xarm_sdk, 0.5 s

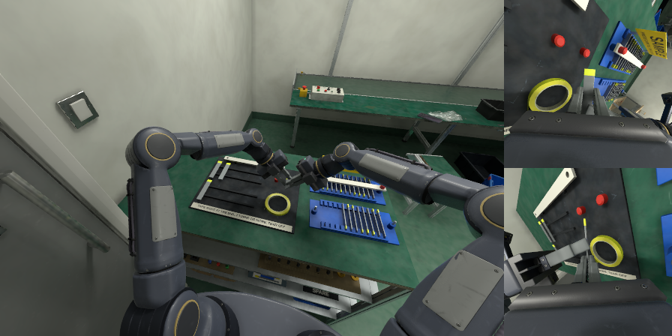R 529 -10 108, 0 67 -74, -31 -71 -64, 2. L 557 3 92, 1 -66 -75, 31 -71 63, 19. Base. Camera 53 19 635, 69 17 -70, 24 -97 0
right.set_servo_cartesian([529.4, -10.0, 107.8, -139.3, 12.0, -13.5])
right.set_gripper_position(15)
left.set_servo_cartesian([556.8, 3.2, 92.4, 139.8, 11.4, 13.9])
left.set_gripper_position(146)
base.move(0.0, 0.0, 0.0)

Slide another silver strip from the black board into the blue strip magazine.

right.set_servo_cartesian([529.6, -9.8, 108.2, -139.2, 12.0, -13.4])
right.set_gripper_position(0)
left.set_servo_cartesian([557.1, 3.7, 92.4, 139.8, 11.9, 13.5])
left.set_gripper_position(261)
